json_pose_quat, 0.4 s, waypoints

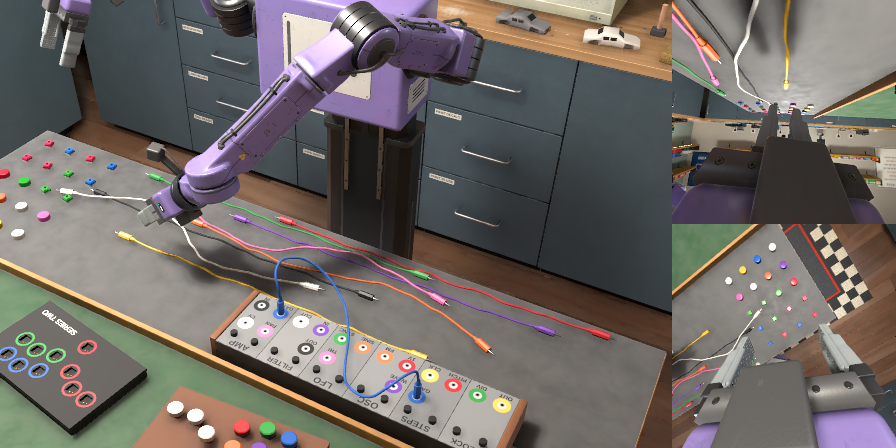R 353 -482 259, 39 -18 -90, -43 -90 0, 94. L 530 -140 90, -5 -75 -66, 99 -15 9, 20. Base. Camera 1394 691 972, -70 -37 -62, -46 89 0
{"right": {"position": [0.353, -0.482, 0.259], "rotation": [0.048, 0.951, -0.217, 0.216], "gripper": 0.094}, "left": {"position": [0.530, -0.140, 0.090], "rotation": [0.300, 0.702, 0.581, -0.282], "gripper": 0.020}, "base": [0.000, 0.000, 0.000]}

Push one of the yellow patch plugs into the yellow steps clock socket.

{"right": {"position": [0.354, -0.482, 0.259], "rotation": [0.043, 0.951, -0.213, 0.218]}, "left": {"position": [0.530, -0.166, 0.046], "rotation": [0.320, 0.640, 0.615, -0.332]}}
